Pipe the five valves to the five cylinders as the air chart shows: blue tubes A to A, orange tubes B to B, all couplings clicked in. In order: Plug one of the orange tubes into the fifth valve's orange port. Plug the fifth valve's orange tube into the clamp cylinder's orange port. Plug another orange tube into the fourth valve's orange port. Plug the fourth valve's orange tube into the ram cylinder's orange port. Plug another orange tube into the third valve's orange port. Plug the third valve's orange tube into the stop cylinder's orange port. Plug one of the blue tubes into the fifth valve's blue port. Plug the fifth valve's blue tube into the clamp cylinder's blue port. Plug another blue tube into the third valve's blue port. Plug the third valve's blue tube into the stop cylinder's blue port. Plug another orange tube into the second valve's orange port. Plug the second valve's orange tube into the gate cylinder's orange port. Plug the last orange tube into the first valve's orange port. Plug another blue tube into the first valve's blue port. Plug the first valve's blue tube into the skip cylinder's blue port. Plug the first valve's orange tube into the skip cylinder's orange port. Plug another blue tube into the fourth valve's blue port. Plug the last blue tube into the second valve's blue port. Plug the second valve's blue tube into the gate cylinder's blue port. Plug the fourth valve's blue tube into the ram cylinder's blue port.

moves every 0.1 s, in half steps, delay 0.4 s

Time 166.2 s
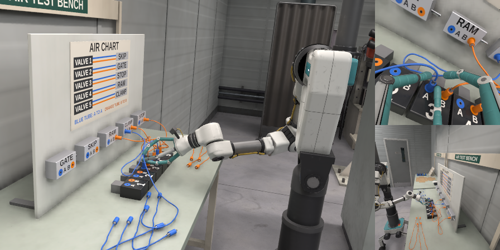C516 R471632589414547520524503597026t500480699i517510700m484509700e620601597

R518472450509488489500
R514476446516480481500
R511478446520472475500
R510480444524468472500
R507482444524466469500e440454565
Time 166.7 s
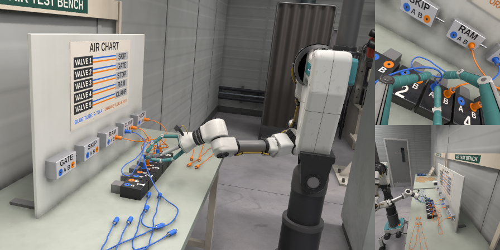C516 R475627583415548519523502597026t500480699i517510700m484509700e623603594

R508484441524466469500
R505484441524466469500
R505486441524464469500
R502488441525464468500
R502488441525464468500
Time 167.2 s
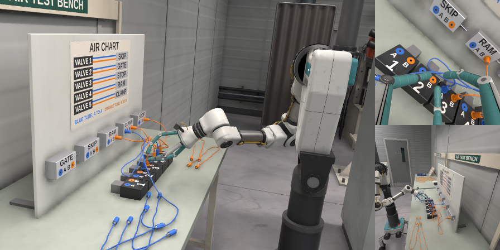C516 R478624572421560511503486599026t500480699i517510700m484509700e616598602

R501490439525466468500
R499490438524466469500
R498492436524466469500e406486491
R496492437524466469500e403484488
R496494437524466469500e399474489
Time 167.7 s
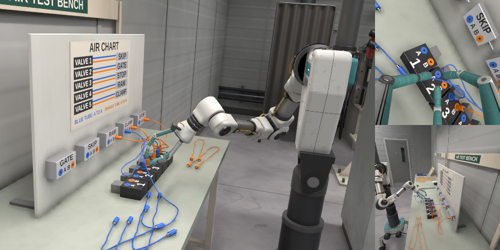C516 R479623561432574506476471593026t500480699i517510700m484509700e600593607

R496496437524466469500e399472483
R496496437524466469500
R496498437525466468500
R495498436525466468500
R494500437527466469500
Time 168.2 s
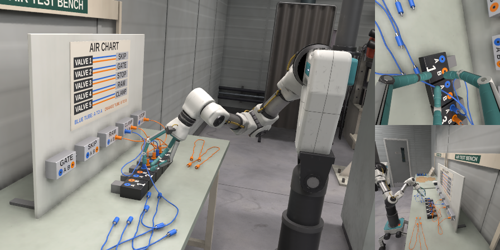C516 R479623549448585505450464579026t500480699i517510700m484509700e581591605

R495502436525464471500e407464459
R495504436524464469500e402444468
R495506436524466469500e397424475
R494508437524466469500e396414470
R494510437524466469500e399408462
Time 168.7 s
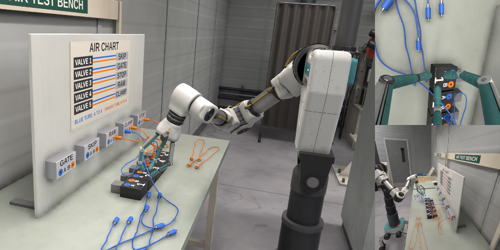C516 R479624537464593510426466558026t500480699i517510700m484509700e561587597

R493514440524466469500e404406455
R495520441522468471500e411408447
R496528449520472475500e425422446
R496534459519476479500e443440449
R498526473511484485500e465460465
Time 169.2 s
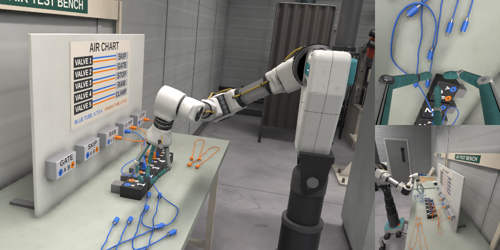C516 R479626525480596519409475533026t500480699i517510700m484509700e541574589

hold
hold
hold
hold
R502518496t500498500i502501500m497502500
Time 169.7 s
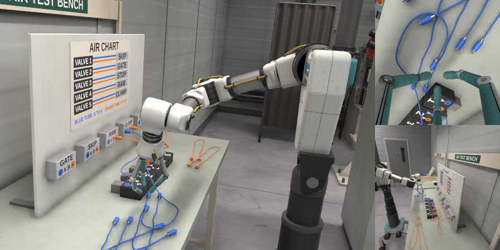C516 R478632518491595530402486514026t500480699i517510700m484509700e526560578

R500540494500498500500t500496500i503502500m496502500
R500558494
R500562494
R502562496
R503562497
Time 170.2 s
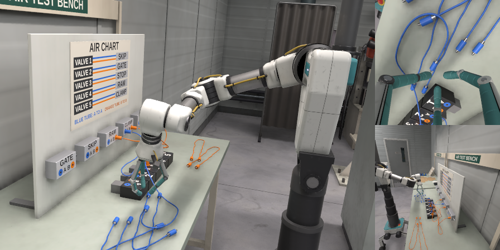C516 R478633517492595529402487514029t500479699i518510700m482510700e526559578

R502554499501498502500
R502544499
R500526497
hold
hold
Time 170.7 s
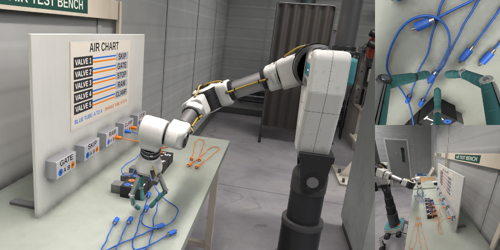C516 R478645517492595529402488513034t500476699i520512700m480511700e528564576

R503500497
Ri501500500
hold
hold
Ri502499500
R502500499
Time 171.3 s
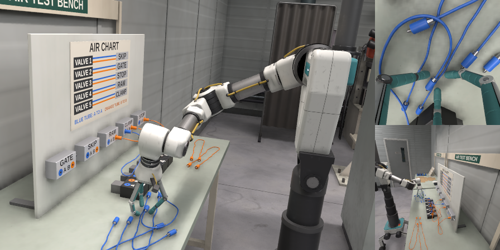C516 R478650517491595530402487512034t500476700i519512700m480511700e528567575

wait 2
R503502497t500505500i497497501m505497500
R503504497
R503506497t500505500i497498500
Rt500505500i496497500m505497500
R503506500t500505500
Rt500505500m505497500
Rt500504500i497497501m505497500
Rt500499501m501500500
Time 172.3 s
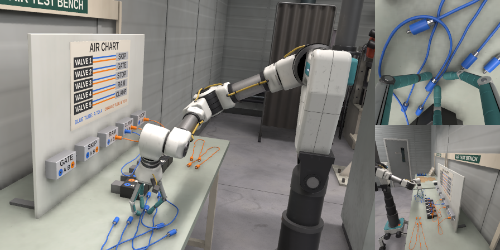C516 R478650517491595529402487512024t500482699i515510699m485509700e529567575

Rt500498500i497497500m500500499
Ri496497500
Ri496497500
Ri497497500
Ri497497500
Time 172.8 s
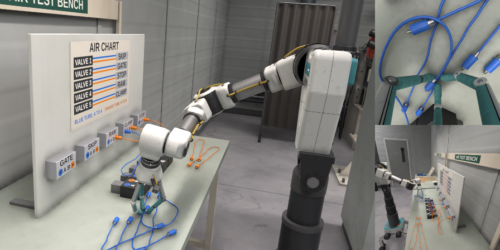C516 R478651517491595530402487512013t500487699i510507699m489507700e529567575

R502502499i496497500
R502498499i496497500m499500500e497494503
R502492499i496497500e495490504
R502482499i496497500
R502468499i495497500
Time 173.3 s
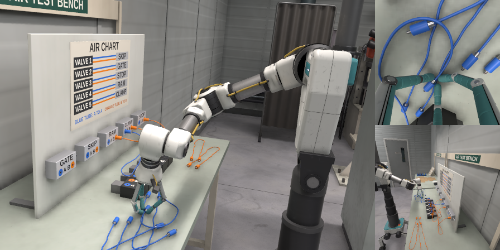C516 R478651517491595530402487512010t500486699i506504699m488507699e529567575

R500448497t500507498i492495496m509495497
R500432497t500514495i485491491m518489493
R502420499t500503501i500500501m503498501
R502418499t500501501i502502502m501499501e483450514
R502436499t500501501i507504503m501497501e483452511
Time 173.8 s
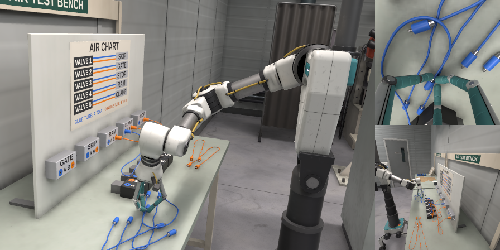C516 R478648517491595530402487512007t500485699i499500700m488507699e528566575

Rt500505500m503495500
Rm504495500
Rt500505500m505495499
Rt500507499
Rt500504498i498499499m505496497
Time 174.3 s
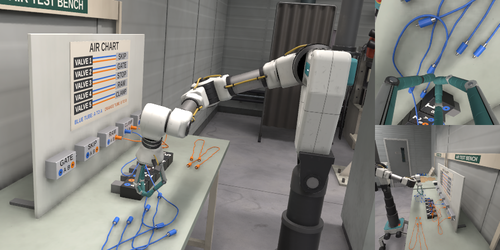C516 R478635517491595530402487512003t500489700i498499699m493507700e526559577

R500500500t500506498i495497498m508494497
R497514508
R490528519t500506498m509494497
R488544526
R486550527t500505498i496497498m508495496
R488554526
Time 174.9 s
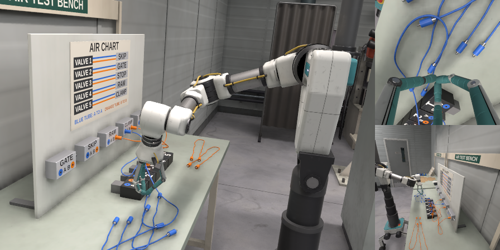C516 R478634517491595530402487512000t500492700i501501699m493505701e525557578

R491556521m507495496
R495552515i496497498m507495497
R498546507i497497498
R507530502t500504498m507495497
R513516497
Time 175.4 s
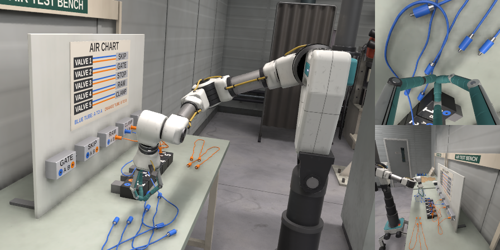C516 R476643522491595530402487512000t500492700i502501699m494504700e527560579

R519504494m506495497
R523500493
R525498492
R522498492t500507498i492495497m510494496
R516498494t500515494i483490492m519489491
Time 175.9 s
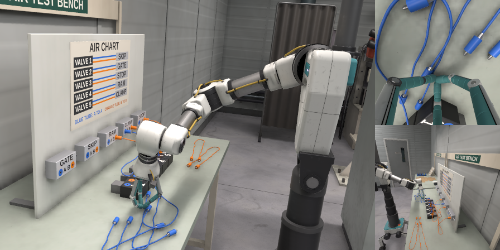C516 R476650524491595530402487512000t500492699i502501699m493504700e529564579

R509498495t500520491i476486487m526485486
Re498494501
Ri477486488m526486487
hold
Rt500518493i478487488
